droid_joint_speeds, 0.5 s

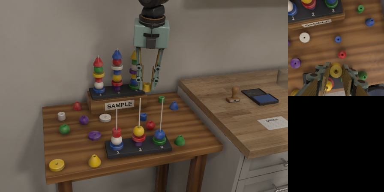R joints -29 40 101 -5 35 52, 745 381 235, 9 -1 -100, -32 -95 -2, 31. Torso joints 253. Base. Camera -197 729 720, 83 -30 -47, -31 -95 5

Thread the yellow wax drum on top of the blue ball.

[-0.05, -0.22, 0.39, -0.02, -0.15, 0.22, 0.86, 0.000, 0.000, 0.000, 0.000]
